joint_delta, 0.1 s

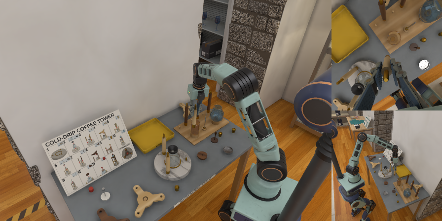R joints -15 26 -54 100 24 60 -6, 468 -231 1024, 8 -7 -99, -65 -76 0, 21. Torso joints 331. Base. Camera 62 721 1846, 42 -66 -62, -85 -53 -1

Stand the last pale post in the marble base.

R430464500572475455502490 B500500500
